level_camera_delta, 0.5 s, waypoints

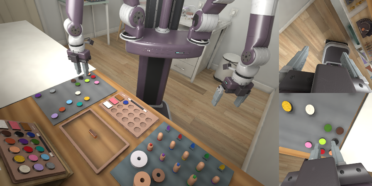R -259 458 671, 2 100 0, -96 2 28, 32. L 415 440 481, 0 100 0, -100 0 -2, 94. Base. Camera 1265, 5 65 76, 100 -8 0

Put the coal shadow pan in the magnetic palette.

R473511516501506501500 L500500500500500500500 B500500500
